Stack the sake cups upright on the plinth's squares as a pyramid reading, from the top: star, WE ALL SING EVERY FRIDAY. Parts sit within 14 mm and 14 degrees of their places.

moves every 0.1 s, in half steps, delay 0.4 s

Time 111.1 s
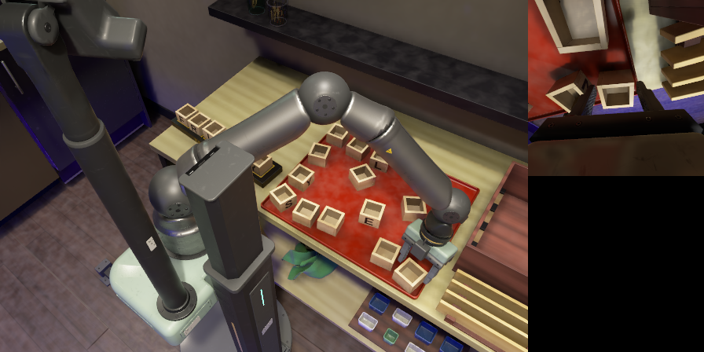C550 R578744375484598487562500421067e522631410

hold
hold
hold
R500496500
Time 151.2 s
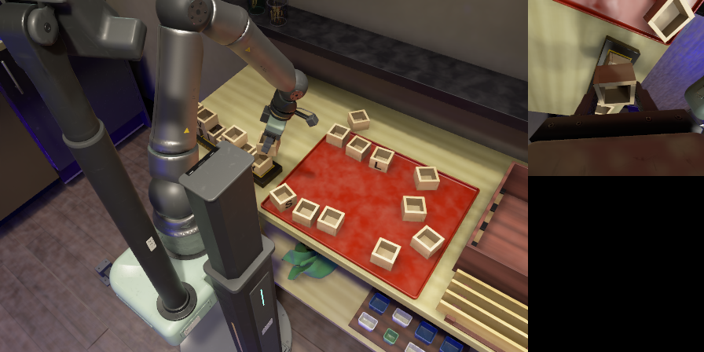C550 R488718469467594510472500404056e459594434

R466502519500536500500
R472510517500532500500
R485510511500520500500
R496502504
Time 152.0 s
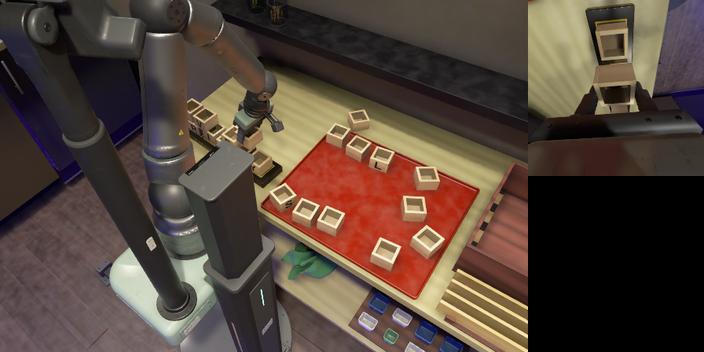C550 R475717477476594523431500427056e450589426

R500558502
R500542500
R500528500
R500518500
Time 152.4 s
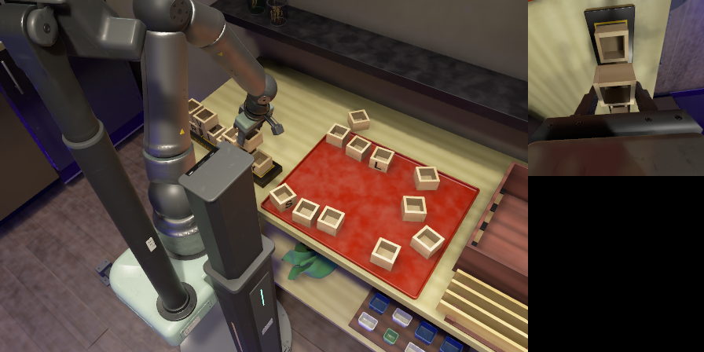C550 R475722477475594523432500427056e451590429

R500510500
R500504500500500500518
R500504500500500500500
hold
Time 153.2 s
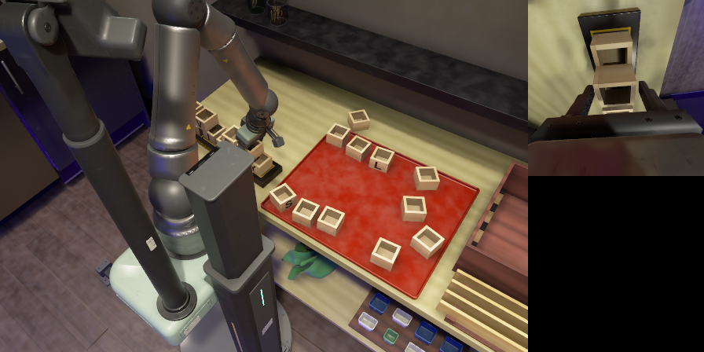C550 R475731477475594523432500427074e456596439

R515454485
R527444468500498500500
R541448454498496500500
R552464437496494498500
R560486425496492496510
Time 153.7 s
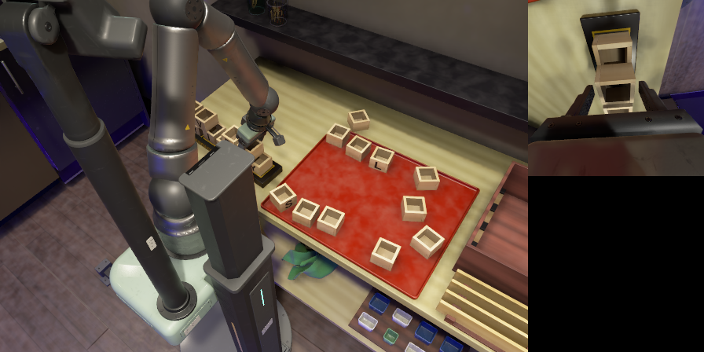C550 R476728476475594523432500427074e455595438

R562502422496490496500
R560508421494490495500
R560512421494490495500e534506497
R560516421497492494500
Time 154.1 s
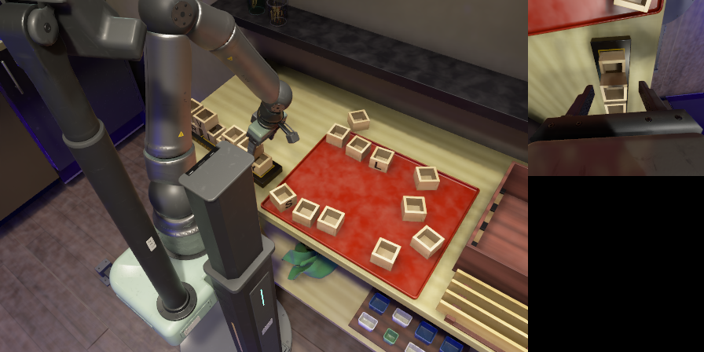C550 R486718464476595521434500425074e454589426

R562518422497492494500
R560520421494490495500
R558524425494490495500
R553528433497492494500
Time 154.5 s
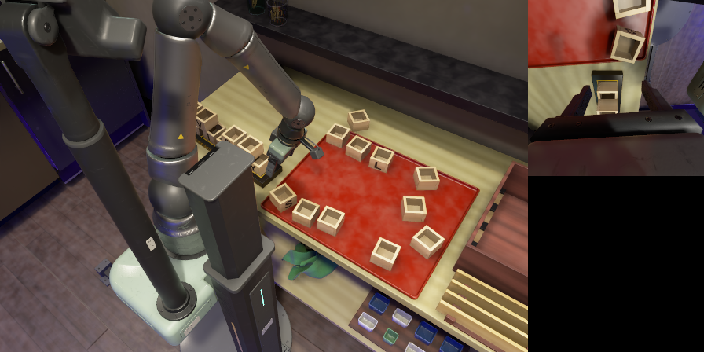C550 R499720446478596517440500420084e460590424

R539530450498494496500
R525530466498496498500
R514518483498498498500
hold
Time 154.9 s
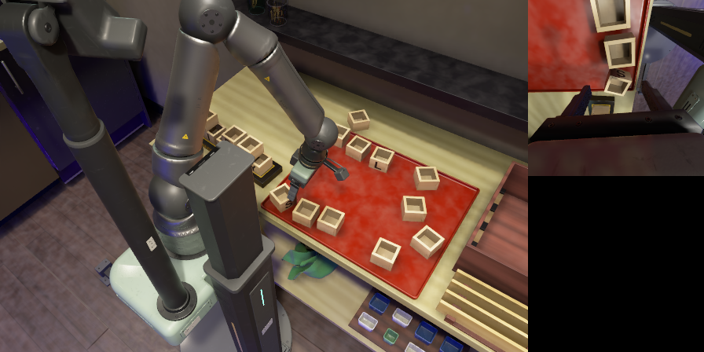C550 R512725429480597513446500416084e470594426

hold
hold
hold
hold
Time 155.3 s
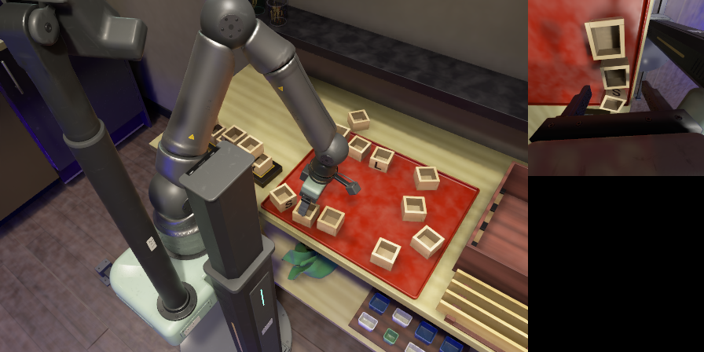C550 R517730423481598511448500414084e479598428

R494536503498500498500
R487570507
R487568509
R489550505
R494532503
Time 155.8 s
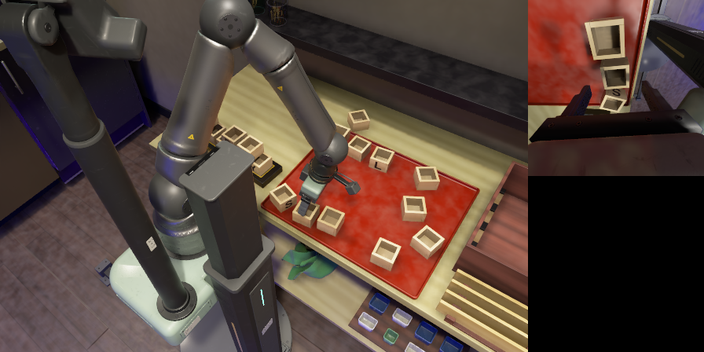C550 R517731423482598511448500414084e479598428

R496518502
hold
R500502500
hold
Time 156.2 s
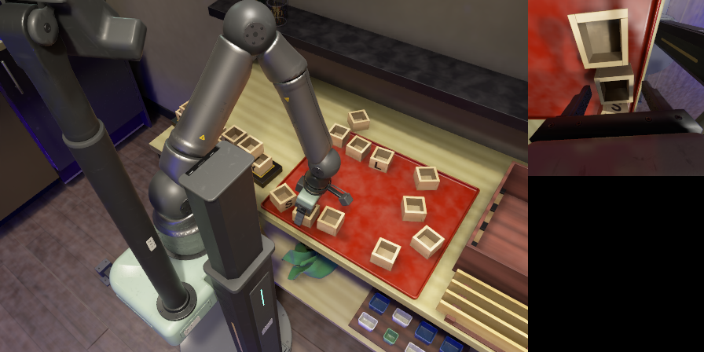C550 R514745425482598510448500414084e488605432

R500500500500498500460
R500500500500498500460
R500500500500500500460
R500500500500500500490
R500500500500500500490
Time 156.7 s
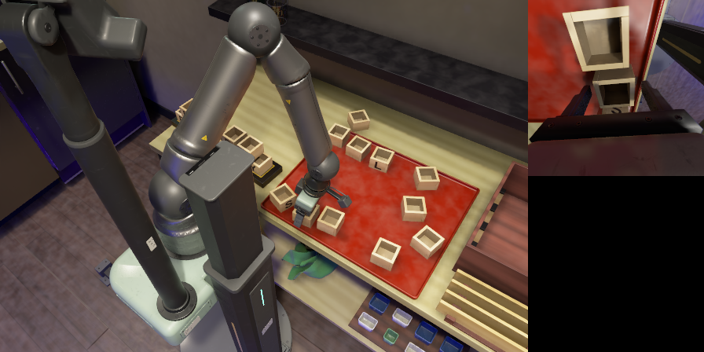C550 R514746425483598510448500414084e490606432

R500500500500500500490
R500488500500496500500
R500468500500488500500
R498454500500478500500
R498448498500470500500
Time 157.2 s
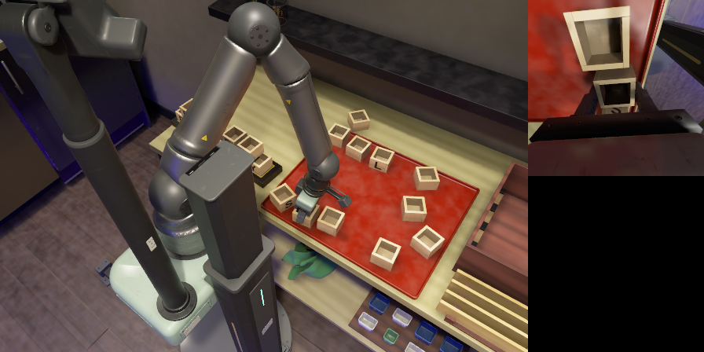C550 R514746425483598510449500414056e490606432

R498446500500466500500
R498448502500464500500
R491452507500462500500
R487454515500462500500
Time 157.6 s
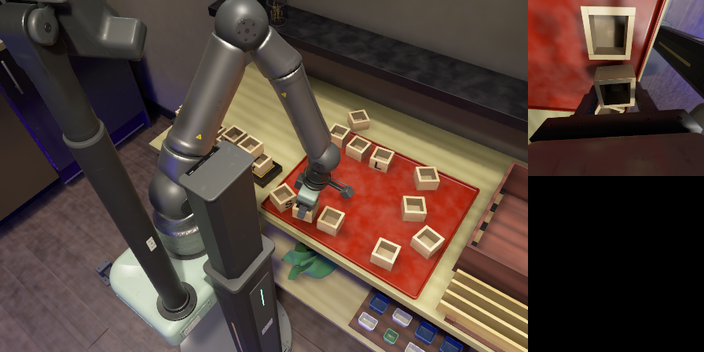C550 R514739425482598508460500408056e485602431

R480458522500464502500
R475466528500464502500
R473474532500464500500
R468478535500464500500
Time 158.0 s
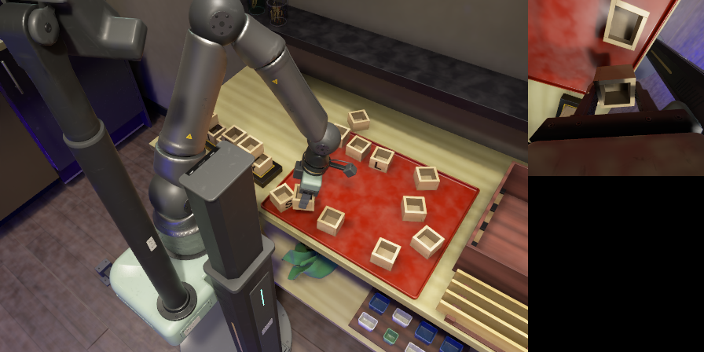C550 R513727426480598503488500401056e474596428

R466482535500464500500
R466486537500462500500
R466490537500464500500
R468492537500464500500
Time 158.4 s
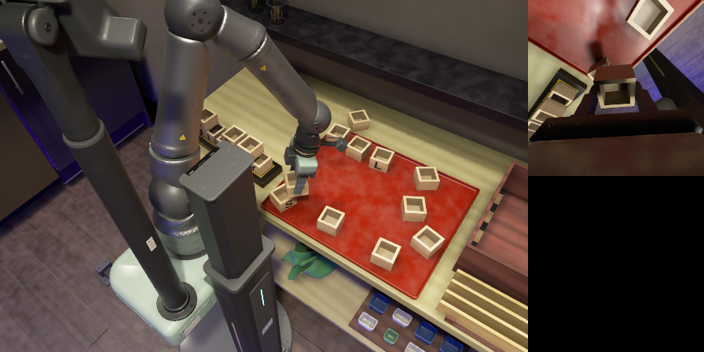C550 R507720432480598497516500401056e465591424

R466494537500464500500
R466494539500464502500
R466496539500464502500
R468498539500464500500
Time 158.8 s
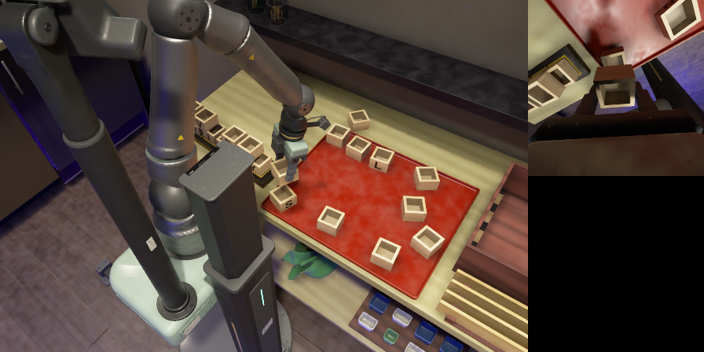C550 R499717440482598491543500410056e459589422

R468498539502462500500
R466496539502464500500
R468496539500464500500
R468498539500464500500
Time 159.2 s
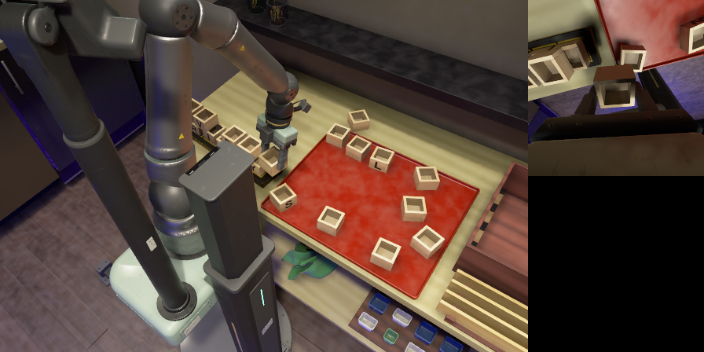C550 R492716449485598486567500425056e455589423

R468498539500464500500
R466496539500464500500
R466496539500464500500
R468498539500462500500
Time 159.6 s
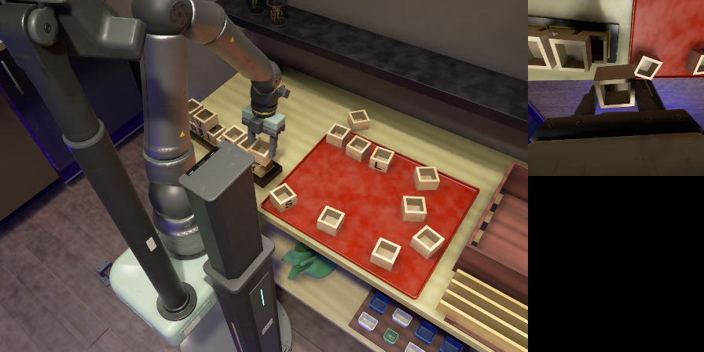C550 R485715458489598483585500448056e452589424

R468498539500464500500
R468498539500464500500
R468498539502464500500
R468496541502464500500
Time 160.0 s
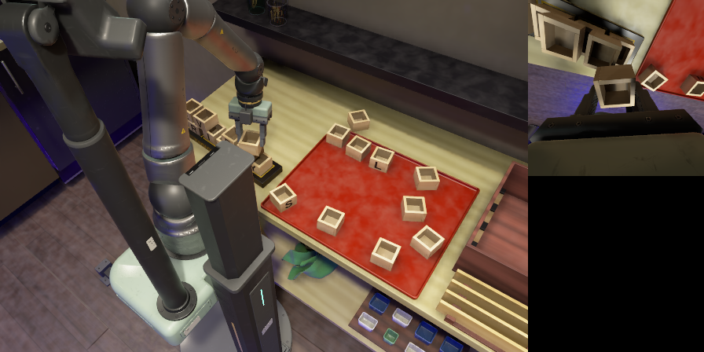C550 R477715466495598480597500474056e449589427

R468496541500464500500
R468498541500464500500
R466500539500462500500
R466498539500462500500
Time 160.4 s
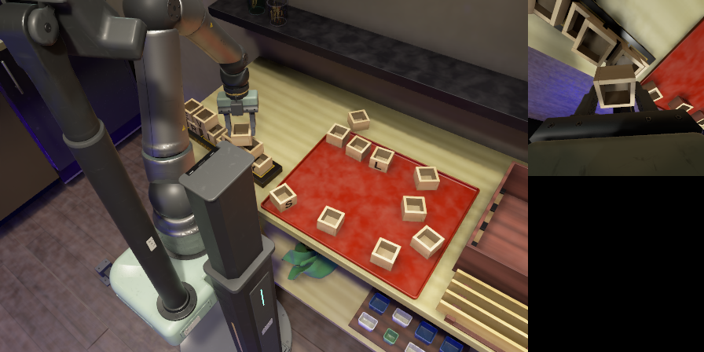C550 R470714475501598480600500502056e446590430

R468498541500464500500e496508518
R468502541500464500500
R468504541500464500500
R466504541500464500500
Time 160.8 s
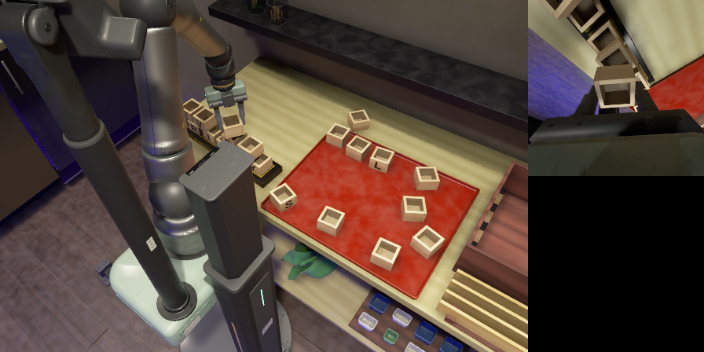C550 R463714484507598481595500531056e443591434

R470510537500464502500
R475518534502466502500
R484518523502476500500
R491508511500488500500
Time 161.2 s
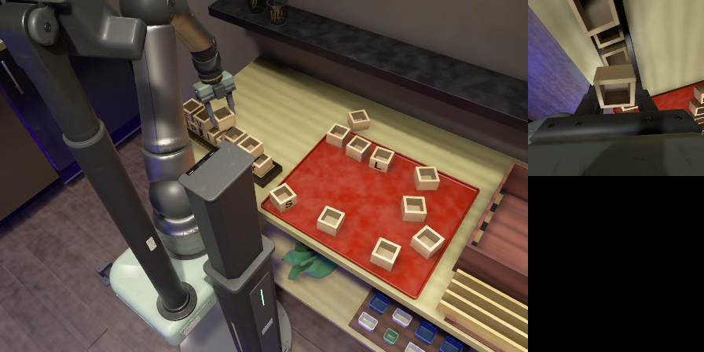C550 R455714494512598483583500556056e442593438

R498502502
hold
hold
hold
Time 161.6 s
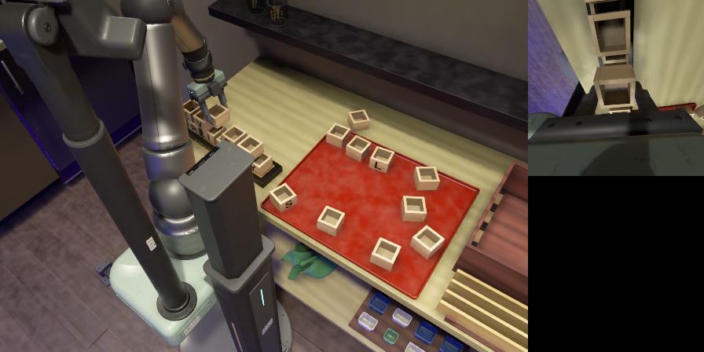C550 R450717500515598486569500573056e440596443

R502528500500502498500
R504556498
R502556500
R500542500
R500528500
